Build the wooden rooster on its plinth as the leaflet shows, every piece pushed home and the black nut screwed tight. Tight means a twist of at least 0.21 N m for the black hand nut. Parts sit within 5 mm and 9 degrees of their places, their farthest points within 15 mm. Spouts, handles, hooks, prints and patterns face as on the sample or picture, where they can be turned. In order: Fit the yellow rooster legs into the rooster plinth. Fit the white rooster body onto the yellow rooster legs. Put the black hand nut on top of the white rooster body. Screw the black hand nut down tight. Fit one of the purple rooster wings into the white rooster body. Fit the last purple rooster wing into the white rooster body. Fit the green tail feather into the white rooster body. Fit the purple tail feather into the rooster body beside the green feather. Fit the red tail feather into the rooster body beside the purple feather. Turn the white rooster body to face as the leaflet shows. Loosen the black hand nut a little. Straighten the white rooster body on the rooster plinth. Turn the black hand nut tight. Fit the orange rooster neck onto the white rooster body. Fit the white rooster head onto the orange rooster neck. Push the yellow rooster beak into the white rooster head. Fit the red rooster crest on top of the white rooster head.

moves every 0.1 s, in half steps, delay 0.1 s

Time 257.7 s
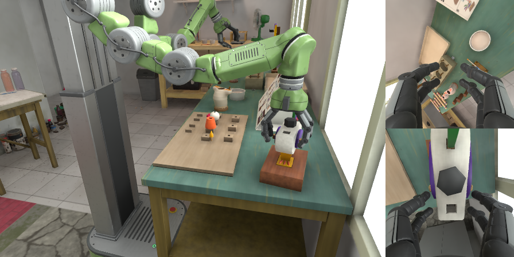C525 R569589417501600500588499452080t519455647i518550647m482545647r482455647e495539439 L558546637555582516421557477040t518528646i518472647m482472646r482528646e480538581

Ri500495500
hold
Rt499500500
hold
Ri500499500
hold
R497498499
R497484499
R498470501t500502500i500497500m500497500r500503500
R499460504500504500500t500508500i500492500m500492500r500508500
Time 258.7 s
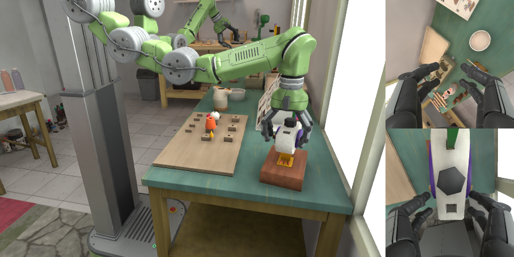C525 R569588417501600500588499452075t518455647i518545647m482545647r482455647e495538439 L558546637555582516421557477040t518528646i518472647m482472646r482528646e480538581

R501462508500510500500t500512500i500488500m500488500r500512500
R502474514500516500500t500512500i500488500m500489500r500511500
R504486518500518500500t500509498i500486498m500486498r500514498
R504492518501518502500t500501500i500499500m500498500r500501500
R506492517501518502500t500504499i500494499m500494499r500506499
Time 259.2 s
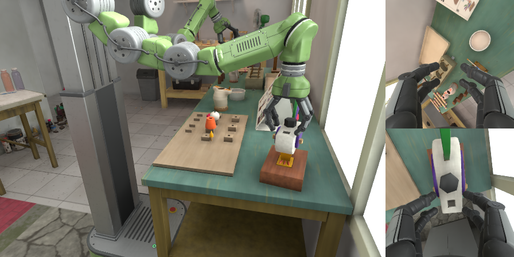C525 R570580420501600499583499444048t518468646i518532646m482532647r482468646e497535440 L558546637555582516421557477040t518528646i518472647m482472646r482528646e480538581

R506492517500520500500t500500501i500502501m500502501r500498501
R504492518500518500500
R502492514502516499500
R502494512502514499500
R500496506
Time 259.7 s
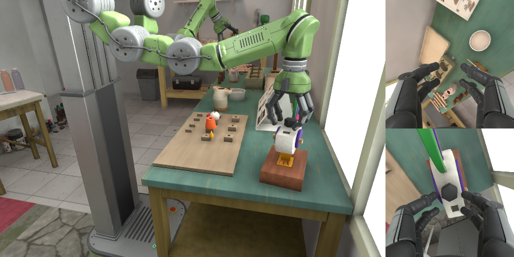C525 R572579424500600500572500431045t518469647i518531647m482530647r482470647e498532442 L558546637555582516421557477040t518528646i518472647m482472646r482528646e480538581

hold
hold
hold
R497504499t500506500i500494500m500494500r500506500
R497508499500498500500t500511500i500489500m500488500r500511500
R497508497499496498500t500512500i500488500m500488500r500512500
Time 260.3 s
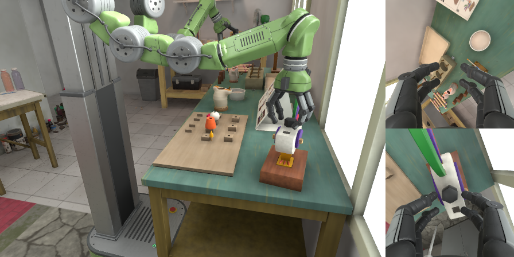C525 R572579425500600500570500429044t518470647i518530647m482530647r482470647e498531443 L558546637555582516421557477040t518528646i518472647m482472646r482528646e480538581

R499506496t500504499i500494499m500494499r500506499
Rt500515494i500478491m500478491r500522491
Rt500528486i500462480m500464479r500536480
Rt500535480i500455471m500459472r500541472
Rt500534481i500456472m500472480r500529480
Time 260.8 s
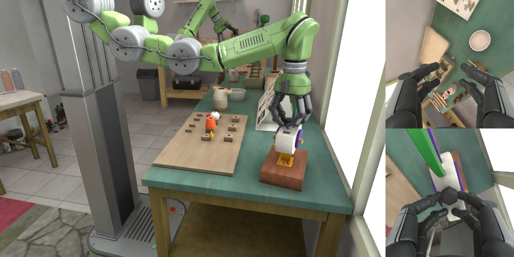C525 R572580425501600500571499430024t518480646i518520646m482505640r482494640e498532443 L558546637555582516421557477040t518528646i518472647m482472646r482528646e480538581

Ri500456473m500472482r500528482
Rt500533483i500457474m500473483r500527483
R497504499r500526484
R497508499500498500500t500532484i500458476m500474484
R497510497500488500500t501531485i500460477m500475485r500525485
R499508496499476503500t501530485i500460478m500476485r500524485
R503508495499464503500t500529486i500461479m500477486r500523486
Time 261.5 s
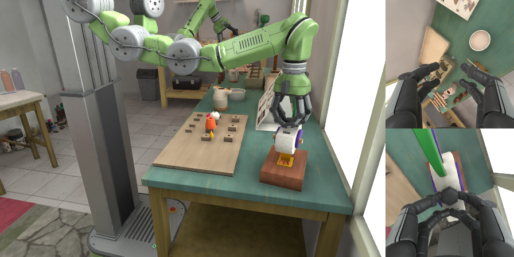C525 R573581425501600500575499434023t519480645i518520645m482505641r482495641e498533443 L558546637555582515421557477040t518528646i518472647m482472646r482528646e480538581

R503508495501456502500t499528487i500462480m500478487r500522487
R504508494500448500500i500463481m500479487r500521487
R505506496498442501500t498528487
R505504496498436501500i500464482r500520488
R508502498501434502500t498527488i501464482m500480488
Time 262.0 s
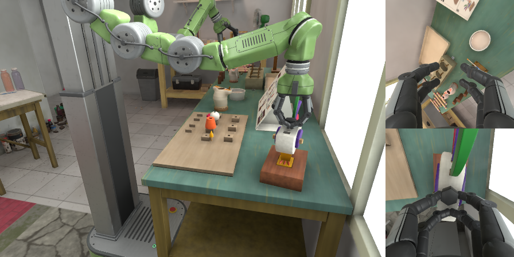C525 R574581424501600499596499471024t520480646i518520646m482505641r482495641e500531442 L558546637555582516421557477040t518528646i518472647m482472646r482528646e480538581

R506502498501436502500
R506500498500440500500
R504498499497450499500t500526488i501465483m500481489r500519489
R502498499497462499500
R502498499500478500500i501466483m500482489r500518489
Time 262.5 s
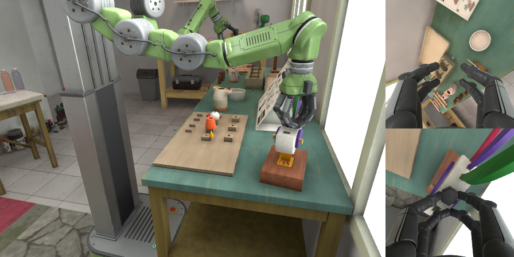C525 R576580424500600499598500520024t519480646i518520646m482505641r482495641e502529442 L558546637555582516421557477040t518528646i518472647m482472646r482528646e480538581

Rt499525489i501466484r500518490
R497498499500498500500i501467484m500482490
Ri501467484
Rt500519493i501474489m500486493r500514493
Rt500507498i500491497m500495498r500505498
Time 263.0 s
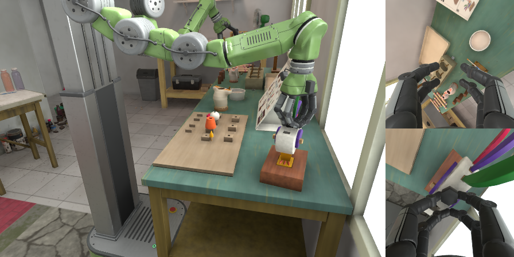C525 R577580424500600499596500527024t519480646i518520646m482505641r482495641e502529442 L558546637555582516421557477040t518528646i518472647m482472646r482528646e480538581

Rt500499500i500501500m500501500r500499500
hold
Rt500499500i500502500m500501500r500499500
R496500499t500498500i500502500m500502500r500498500
R496500499t500495500i500505500m500508501r500492501
Rt500488500i500511500m500520503r500480503
R496498499500502500500t500484500i500516500m500526504r500474504
R496498499500506500500t500482500i500519500m500528503r500472503
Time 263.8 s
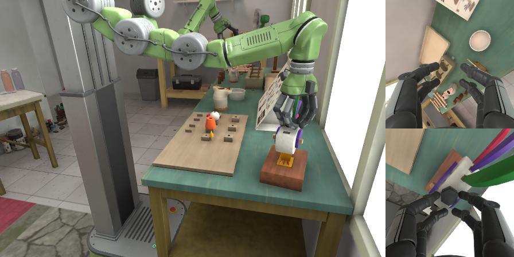C525 R577581424500600499596500527038t519472646i518526646m482514643r482486643e502529442 L558546637555582516421557477040t518528646i518472647m482472646r482528646e480538581

R496498499500512500500t500486500i500515500m500522502r500478502
R494498500500516500500t500493500
R493498498500520500500m500507500r500493500
R493498498501520497500m500503500
R493498498501520497500m500502500
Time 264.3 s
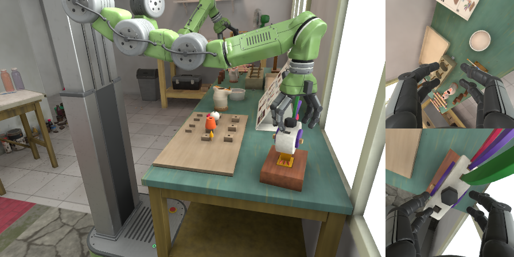C525 R576580424500600499599501516076t519454647i518546646m482544647r482456647e502529442 L558546637555582516421557477040t518528646i518472647m482472646r482528646e480538581

R494498500500520500500
R494496500500520500500
R494498500500520500500
R493498498500522500500
R493496498500520500500
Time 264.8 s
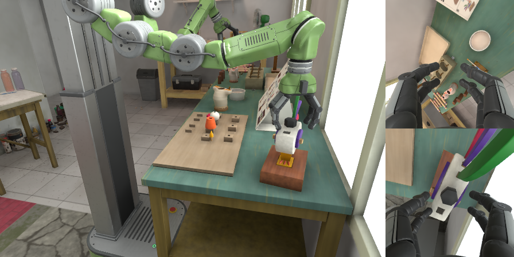C525 R575580424500600500600500497076t519454647i518546646m482546647r482454647e501530442 L558546637555582516421557477040t518528646i518472647m482472646r482528646e480538581

R493496498500520500500
R494498500500520500500e502506499 Le502498499
R494498500500520500500
R494498500500520500500
R493496498500520500500
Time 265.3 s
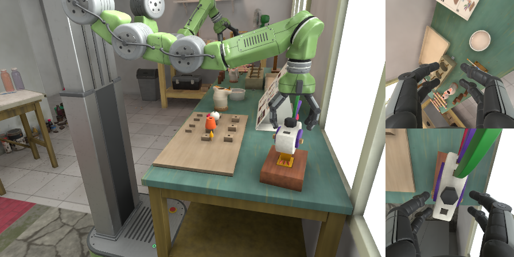C525 R575580424500600499598500479076t519454647i518546646m482546647r482454647e500531442 L558546637555582515421557477040t518528646i518472647m482472646r482528646e480538581

R491498497500520500500
R489500491502520499500
R483502480502520499500
R477506470500520500500
R477506468500518500500
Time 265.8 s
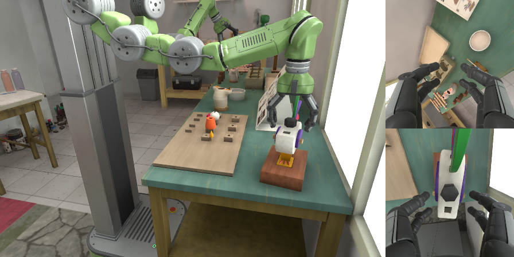C525 R573580422500600500592500461076t519454647i518546646m482546647r482454647e499532441 L558546637555582516421557477040t518528646i518472647m482472646r482528646e480538581

R479504473500514500500
R487502485500508500500
hold
R497498499
hold
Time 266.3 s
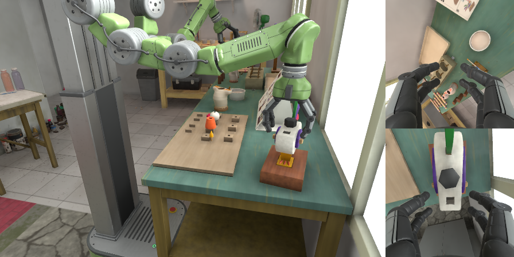C525 R569581417500600500587500452076t519454647i518546646m482546647r482454647e497534439 L558546637555582516421557477040t518528646i518472647m482472646r482528646e480538581

R496500499
R496514499
R497526499
R497532499
R500530500499500498500
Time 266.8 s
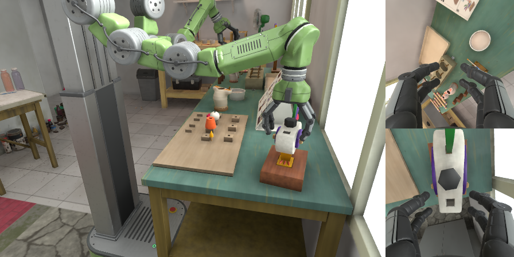C525 R569584417500600500588500452076t519454647i518546646m482546647r482454647e496535439 L558546637555582516421557477040t518528646i518472647m482472646r482528646e480538581

R498520501
hold
R496500499
Rt500503500i500497500m500497500r500503500
Rt500509500i500491500m500492500r500508500
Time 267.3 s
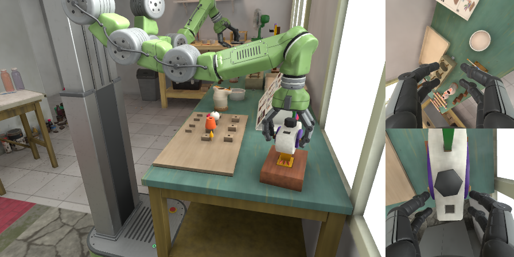C525 R570588417500600499588499452076t519454647i518546646m482546647r482454647e496537439 L558546637555582516421557477040t518528646i518472647m482472646r482528646e480538581

Rt500512500i500488500m500488500r500512500
Rt500499500i500488500m500488500r500512500
Ri500500501m500488500r500512500
Rt500502500i500499500m500499500r500501500
Rt500519497i500479496m500482495r500518495
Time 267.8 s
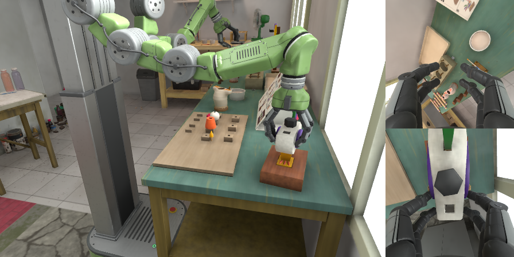C525 R570588417500600499587499452065t519458647i518539647m482533647r482467647e496537439 L558546637555582516421557477040t518528646i518472647m482472646r482528646e480538581

Rt500534492i500458486m500463485r500537485
Rt500540485i500446475m500451474r500548475
Rt500539486m500452475r500546476
Ri500447476
Rr500545477
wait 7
R500498500500496500500
R501498497500492500500
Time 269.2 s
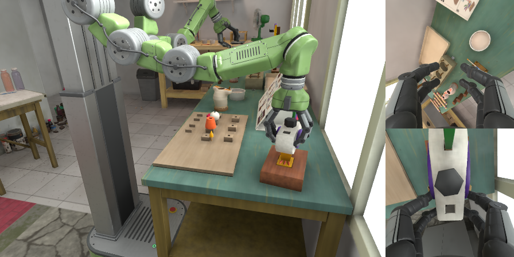C525 R569589417500600500588500452059t518463646i518538646m482530646r482471645e496537439 L558546637555582516421557477040t518528646i518472647m482472646r482528646e480538581

R503500497500490500500
R501500497500490500500
R499500498500492500500
hold
hold
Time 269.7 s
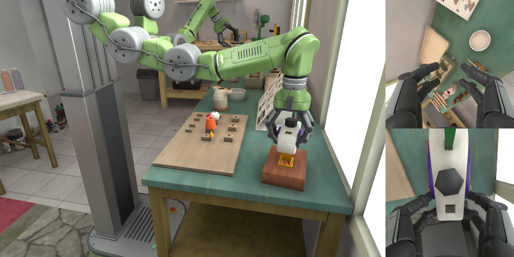C525 R570589417500600500591500458059t519463646i518538646m482530646r482471645e497536439 L558546637555582516421557477040t518528646i518472647m482472646r482528646e480538581

hold
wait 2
R496502499
hold
hold
R496516499
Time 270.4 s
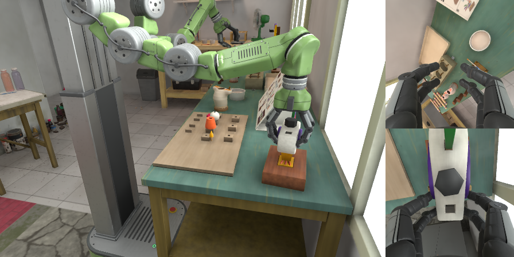C525 R570589417500600500591499458059t519463646i518538646m482530646r482471645e497536439 L558546637555582516421557477040t518528646i518472647m482472646r482528646e480538581

R497526499500498500500
R499528498500492500500
R501528497501486502500
R503528497501482502500
R505528496501482502500
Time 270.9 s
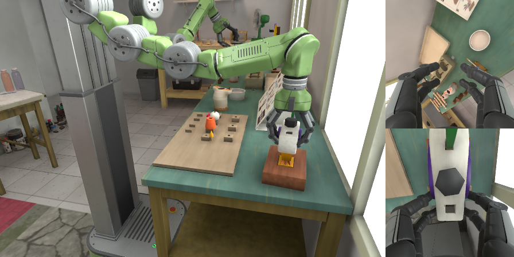C525 R571589416501600500593499463059t519463646i518538646m482530646r482471645e497535438 L557546637555582515421557477040t518528646i518472647m482472646r482528646e480538581

hold
hold
hold
R496528501501498502500
R494528502501502502500
R494528502499504503500
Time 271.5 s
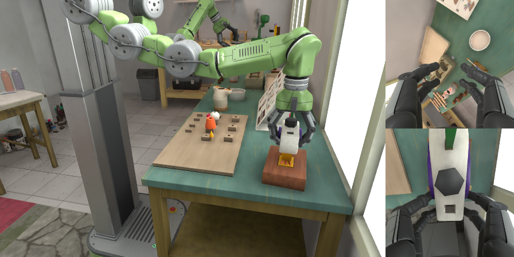C525 R571589416501600500594499467059t519463646i518538646m482529645r482470645e498534438 L557546637555582515421557477040t518528646i518472647m482472646r482528646e480538581

R494528502499506503500
R494528502
hold
hold
R496522499
R496514499500500500500
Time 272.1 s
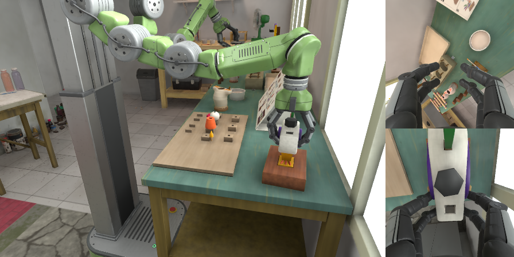C525 R571589416501600500593499464059t518463646i518538646m482530645r482471645e498534438 L558546637555582515421557477040t518528646i518472647m482472646r482528646e480538581

R496508499
R496502501
R496500501
Rt500530491i500459486m500463485r500536485
Rt500510498i500485498m500486497r500513497
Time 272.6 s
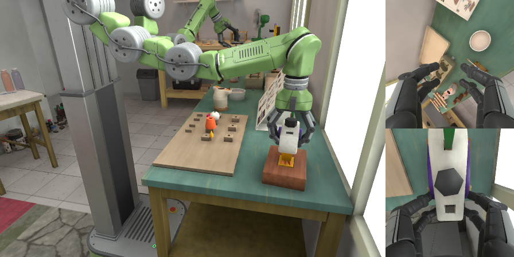C525 R571589416501600500593499464059t519463646i518538646m482530646r482471645e497535439 L558546637555582516421557477040t518528646i518472647m482472646r482528646e480538581

Rt500499500i500500501m500500501r500500501
R497502499t500499500i500501500m500501500r500499500
R497502499t500498500i500501500m500501500r500499500
Rt500498500i500501500m500501500r500499500
Rt500495500i500505500m500506500r500493500
Rt500491500i500508500m500514500r500485500
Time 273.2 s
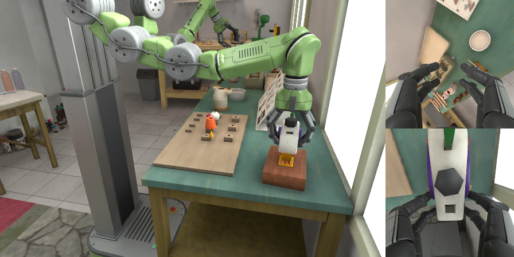C525 R571589416501600499593499464065t519459646i518541646m482533646r482468646e497535439 L558546637555582516421557477040t518528646i518472647m482472646r482528646e480538581

Rt500491500i500509500m500512500r500487500
Rt500493500i500507500r500492500
Rt500501500i500501500m500502500
Rt500504500i500496500
hold
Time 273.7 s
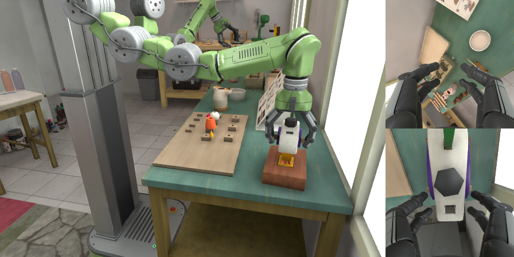C525 R571589416501600500593499464082t519451646i518549646m482545646r482455646e497535439 L558546637555582516421557477040t518528646i518472647m482472646r482528646e480538581

hold
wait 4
R496496499
R496482499
R499466503t500503500i500497500m500497500r500504500
R504456513500496500500t500509500i500491500m500491500r500509500
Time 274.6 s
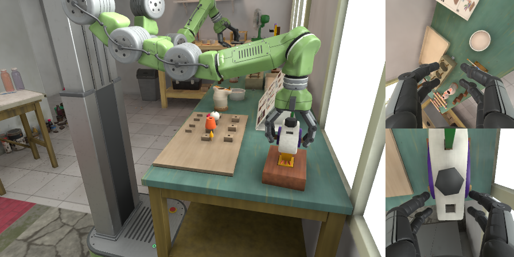C525 R571588416501600500593499464075t519454646i518545646m482545646r482455646e497535439 L558546637555582516421557477040t518528646i518472647m482472646r482528646e480538581

R509456527500492500500t500513500i500488500m500488500r500513500
R513468534500486500500t500512500i500488500m500489500r500511500
R514480537501482502500t500509499i500486498m500486498r500514498
R510490524501482502500t500500501i500499500m500499500r500501500
R503496510500480500500t500504500i500493499m500493499r500506499
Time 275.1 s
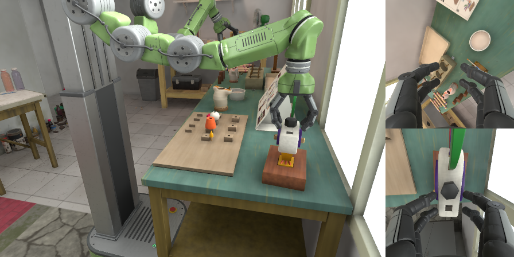C525 R574579423501600499596499472047t519469646i518531646m482532646r482469646e500530442 L558546637555582516421557477040t518528646i518472647m482472646r482528646e480538581

R499498498500480500500t500500501i500502501m500502501r500498501
R499498498500480500500i500501501r500499501
R499498498500480500500m500503501
R500500500500480500500
R500498500502480499500
